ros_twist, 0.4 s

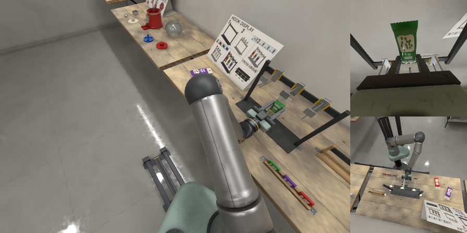R 579 -9 167, 82 -47 31, 50 87 0, 42. Base. Camera -5 185 693, 49 28 -83, 49 -87 0

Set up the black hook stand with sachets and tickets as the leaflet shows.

twist: {linear: {x: 0.021, y: -0.010, z: -0.003}, angular: {x: -0.03, y: -0.06, z: 0.00}}
gripper: {position: 0.040}
cmd_vel: {linear: {x: 0.000, y: 0.000}, angular: {z: 0.000}}
